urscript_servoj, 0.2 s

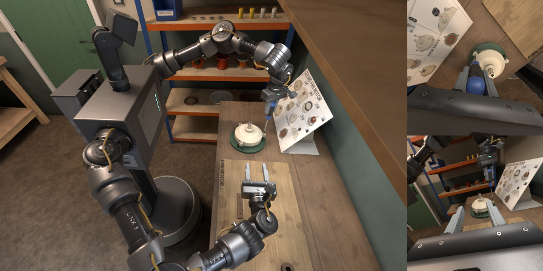R joints 73 53 -91 95 0 48 -108, 551 -149 1011, 0 100 -1, 100 0 0, 50. L joints 116 7 -125 61 -75 38 -100, 645 177 1022, 0 0 -100, -87 -49 0, 29. Torso joints 680. Base. Camera 421 -573 1628, -10 68 -73, 99 10 -4
servoj([1.2692, 0.9179, -1.5801, 1.6549, -0.0012, 0.8336, -1.8805]) # right
rq_move(138) # right
servoj([2.0332, 0.1235, -2.1875, 1.0620, -1.3131, 0.6611, -1.7447]) # left
rq_move(188) # left
set_torso([0.680])
set_base([0.000, 0.000, 0.0000])

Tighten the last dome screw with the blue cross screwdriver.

servoj([1.2686, 0.9190, -1.5803, 1.6562, -0.0006, 0.8336, -1.8813]) # right
servoj([2.0396, 0.1208, -2.1973, 1.0730, -1.3027, 0.6679, -1.2287]) # left
rq_move(255) # left
